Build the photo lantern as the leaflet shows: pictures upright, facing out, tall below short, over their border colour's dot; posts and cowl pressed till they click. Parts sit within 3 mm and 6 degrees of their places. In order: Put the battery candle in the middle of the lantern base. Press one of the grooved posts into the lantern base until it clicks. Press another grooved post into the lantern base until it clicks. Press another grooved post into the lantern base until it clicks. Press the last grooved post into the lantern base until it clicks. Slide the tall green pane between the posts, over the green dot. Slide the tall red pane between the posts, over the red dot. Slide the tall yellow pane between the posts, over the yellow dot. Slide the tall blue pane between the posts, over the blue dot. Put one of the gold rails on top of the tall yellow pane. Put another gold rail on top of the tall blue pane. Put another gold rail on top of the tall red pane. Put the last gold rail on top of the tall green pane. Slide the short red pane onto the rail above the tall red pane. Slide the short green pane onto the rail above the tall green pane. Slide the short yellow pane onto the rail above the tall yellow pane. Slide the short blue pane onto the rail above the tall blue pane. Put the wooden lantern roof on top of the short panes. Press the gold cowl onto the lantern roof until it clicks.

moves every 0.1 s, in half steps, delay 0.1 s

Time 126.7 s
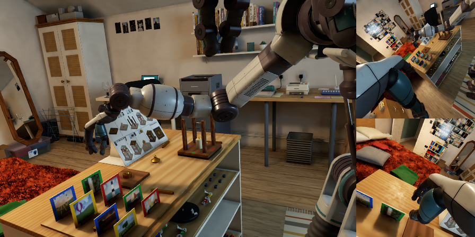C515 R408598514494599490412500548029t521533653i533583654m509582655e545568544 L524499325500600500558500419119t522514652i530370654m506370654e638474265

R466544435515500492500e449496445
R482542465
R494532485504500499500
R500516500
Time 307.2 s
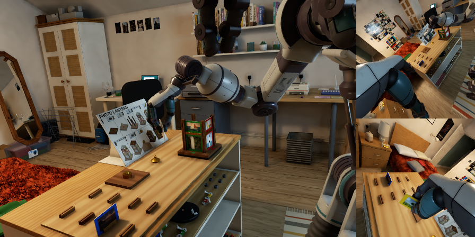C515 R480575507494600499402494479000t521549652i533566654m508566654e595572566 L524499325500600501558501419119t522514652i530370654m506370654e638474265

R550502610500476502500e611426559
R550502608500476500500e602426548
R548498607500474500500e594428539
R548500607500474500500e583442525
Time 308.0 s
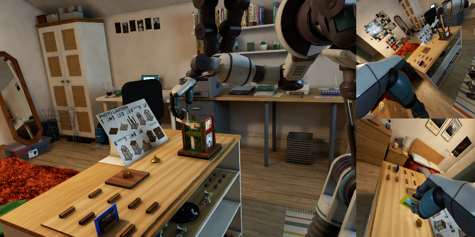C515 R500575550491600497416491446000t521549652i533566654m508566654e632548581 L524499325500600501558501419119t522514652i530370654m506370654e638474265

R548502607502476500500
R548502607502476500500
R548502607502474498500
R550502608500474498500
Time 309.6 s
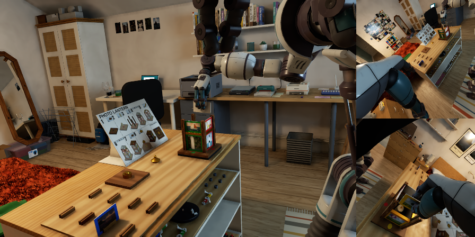C515 R526580608490599494450490414000t521549653i534565654m508566654e638539585 L524499325500600500558500419119t522514652i530370654m506370654e638474265

hold
R500500500
R500500500500502500500
R500500498
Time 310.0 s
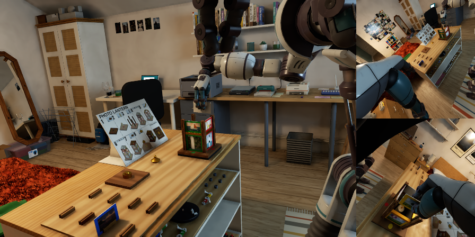C515 R526580608491599494451490414000t521549653i534565654m508566654e637538585 L524499325500600500558500419119t522514652i530370654m506370654e638474265

R501500496500504500500
R501500496500504500500
hold
R500500498500502500500
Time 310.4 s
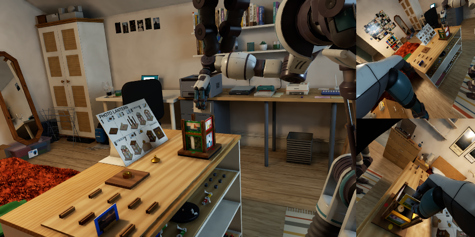C515 R527580608491599495448491415000t521549653i534565654m508566654e638539584 L524499325500600500558500419119t522514652i530370654m506370654e638474265

R500500500
Rt501520492m500491496
hold
hold
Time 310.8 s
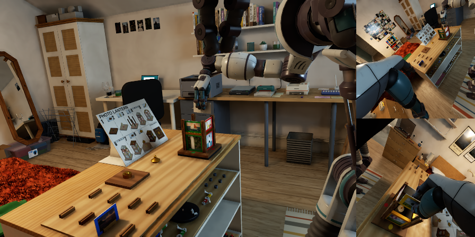C515 R527580608491599495448491415000t521549652i534565654m509566654e639539584 L524499325500600500558500419119t522514652i530370654m506370654e638474265

R500502500
R500506500
R500508500
R500510498
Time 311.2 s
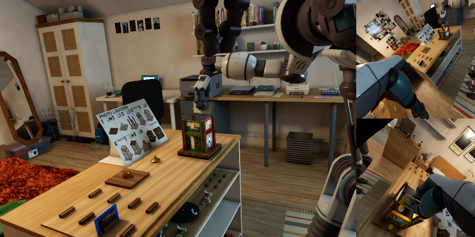C515 R527581608491599495448491415000t521549652i534565654m509566654e638540584 L524499325500600500558500419119t522514652i530370654m506370654e638474265

R502510498
R504508497
R502506498
R500508500498500498500
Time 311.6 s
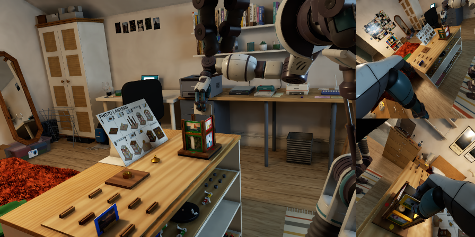C515 R527583607490599495448490415000t521549652i534565654m509566654e639541584 L524499325500600500558500419119t522514652i530370654m506370654e638474265

R498510502497500494500
R496510503495500491500
hold
hold
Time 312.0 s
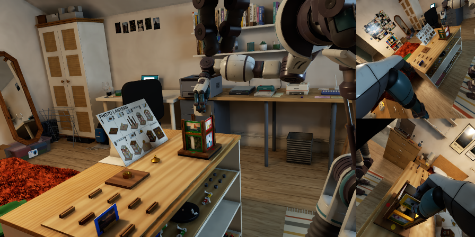C515 R526585607495600492447491416000t521549652i534565654m509566654e637539585 L524499325500600500558500419119t522514652i530370654m506370654e638474265

hold
hold
hold
R498508500
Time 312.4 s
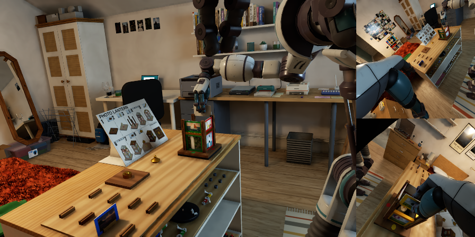C515 R527585607495600492447491416000t521549652i534565654m509566654e637539585 L524499325500600500558500419119t522514652i530370654m506370654e638474265

R498520500498502500500
R500542500
R500556502
R500556500e499514494
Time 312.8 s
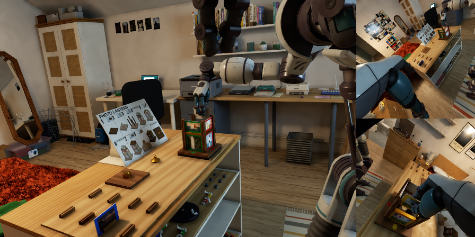C515 R526590607495599491447490416000t521549652i534565654m509566654e636540584 L524499325500600500558500419119t522514652i530370654m506370654e638474265

R500544500
R500528500
R500516500
R500506500
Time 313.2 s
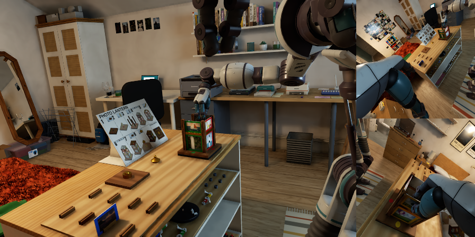C515 R526599608495599491447490416000t521549652i534565654m509566654e635543583 L524499325500600500558500419119t522514652i530370654m506370654e638474265

R500504500
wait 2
Rt501510497i499495498m499495498
Rt500499500i500499500m500499500
Ri500501500m500501500
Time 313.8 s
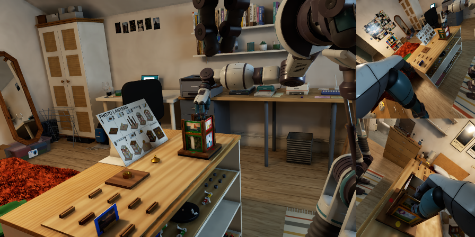C515 R526599608495599491447490416000t521548653i534565654m509566654e635543583 L524499325500600500558500419119t522514652i530370654m506370654e638474265

hold
Rt500500499i500501500m500501500
Ri500501500m500501500
Rt500495500i500506500m500506500
Rt500490501i500511500m500510500
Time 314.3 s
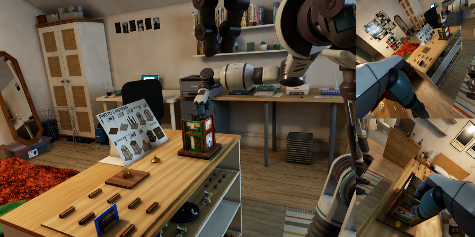C515 R526599608495599491447490416001t521546652i534567654m510568654e635543583 L524499325500600500558500419119t522514652i530370654m506370654e638474265

Rt500490501i500511500m500510500
Rt500495500
Rt500499500
hold
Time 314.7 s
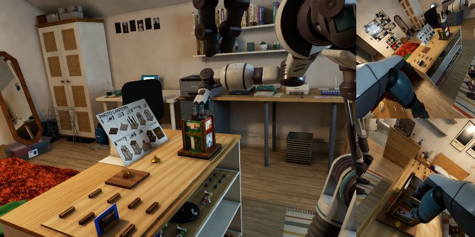C515 R526599608495599491447490416022t521536653i534579654m510579654e635543583 L524499325500600500558500419119t522514652i530370654m506370654e638474265

R500494500
R500484500
R500466500
R500448500
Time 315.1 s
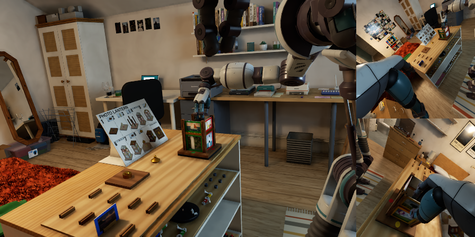C515 R526597608495599491447490416022t521537653i534579654m510579654e636543583 L524499325500600500558500419119t522514652i530370654m506370654e638474265

R500434500
R500428498
R497434492e503476510
R489444480e503478508
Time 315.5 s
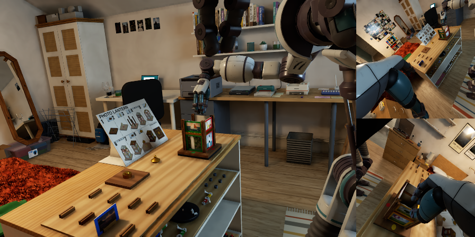C515 R526584607494599492446490416022t521537653i534579654m510579654e636540585 L524499325500600500558500419119t522514652i530370654m506370654e638474265

R475466460
R460488434
R449508414
R442516405
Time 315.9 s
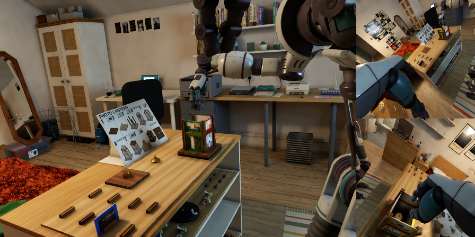C515 R521578598495600492446490416022t521537653i534579654m510579654e636537586 L524499325500600500558500419119t522514652i530370654m506370654e638474265

R440520403e480508501
R441522401e475506503
R441520399e469508502
R441522399e466516499
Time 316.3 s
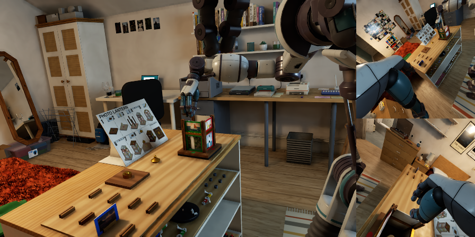C515 R509582578496600492447491416022t521537653i534579654m510579654e631538587 L524499325500600500558500419119t522514652i530370654m506370654e638474265

R441520401e458520498
R441522401498496502500
R440520403499488504500
R442520405499478504500
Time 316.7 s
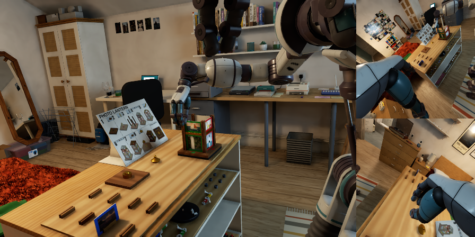C515 R497586558496600491448491415022t521537653i534579654m510580654e622541587 L524499325500600500558500419119t522514652i530370654m506370654e638474265

R442520405500470502500
R442518407502464502500
R442520407502460502500
R444520408502460500500
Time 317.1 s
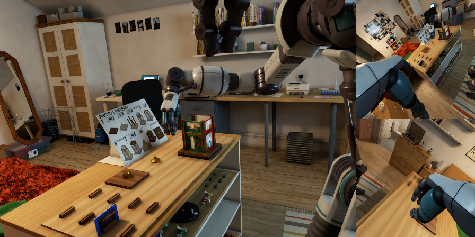C515 R486590539496600492468491406022t521537653i534579654m510580654e604551583 L524499325500600500558500419119t522514652i530370654m506370654e638474265

R444518406502460500500
R444518408502460500500
R446518408504460503500
R446520408504460501500
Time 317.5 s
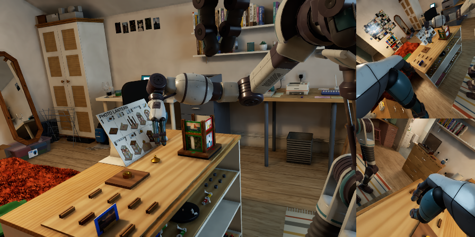C515 R474594520498600492496492400022t521537653i534579654m510580654e581560573 L524499325500600500558500419119t522514652i530370654m506370654e638474265

R444518408504460501500
R444518406502460500500
R444518406502460502500
R446520408502460502500
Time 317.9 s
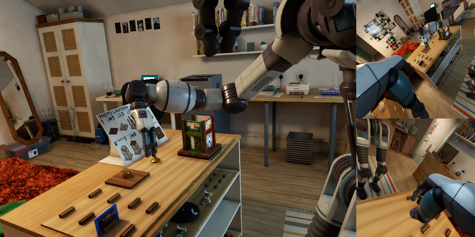C515 R463598501499600494525494403022t521537653i534579654m510580654e559564560 L524499325500600500558500419119t522514652i530370654m506370654e638474265

R446518408504460501500
R446518406504462501500e401478428
R444518406504462503500e402464432
R444518408504460503500e402452434
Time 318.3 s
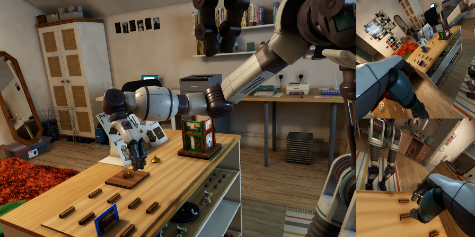C515 R452602482500600496551496414022t521537653i534579654m510580654e539563545 L524499325500600500558500419119t522514652i530370654m506370654e638474265

R446518408502460502500e403450424
R446518408502460502500e409456409
R444518410504462503500
R448522406504462501500e419456386
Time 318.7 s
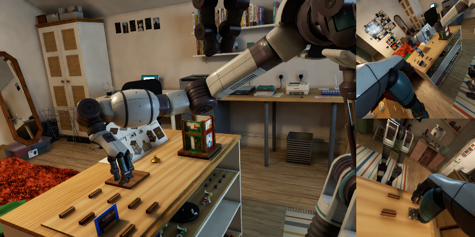C515 R441606464500600497573498432022t521537653i534579654m510580654e520553529 L524499325500600500558500419119t522514652i530370654m506370654e638474265

R455526417504466503500e427444399
R462530436504472503500e443444416
R475534460502482502500e464466435
R489534478500490502500
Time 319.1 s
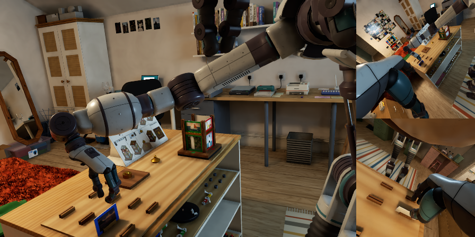C515 R432612448501600500586499450022t521537653i534579654m510580654e505543508 L524499324500600500558500419119t522514652i530370654m506370654e638474265

R497522496
R498508500
hold
hold
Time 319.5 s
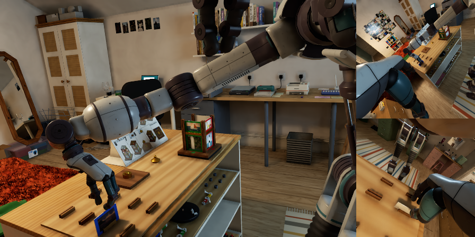C515 R431616447500600499588500452022t521537653i534579654m510580654e503542502 L524499325500600500558500419119t522514652i530370654m506370654e638474265

hold
R500508502
R502520502502502500500
R502536502
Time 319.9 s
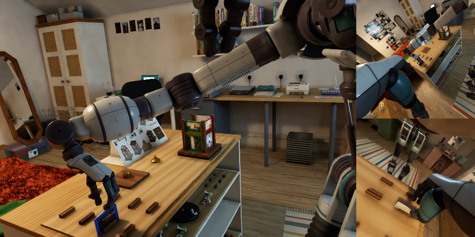C515 R431617447500600500588500452022t521537653i534579654m510580654e503542502 L524499325500600500558501419119t522514652i530370654m506370654e638474265

R502546502
R500552502
R500552500
R498540500500500500500
